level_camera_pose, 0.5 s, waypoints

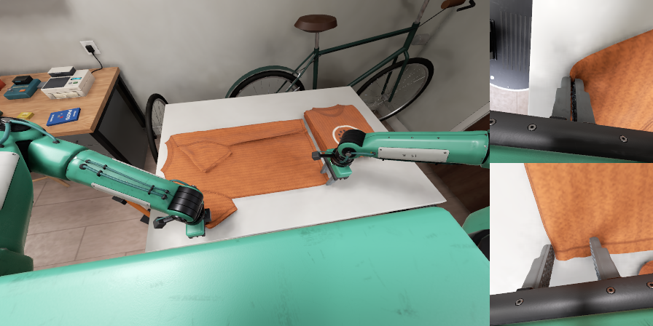R 333 633 355, -1 100 -1, -15 0 99, 46. L -152 634 163, -2 100 0, -16 0 99, 4. Base. Head -9 56. Camera 649, 0 83 56, 100 0 0
R583658339499600499485500599046 L462659291498600500484500599004 B500500500 E500500

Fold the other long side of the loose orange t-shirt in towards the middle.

R583659339499600499485501599042 L462659291498600500483500599006
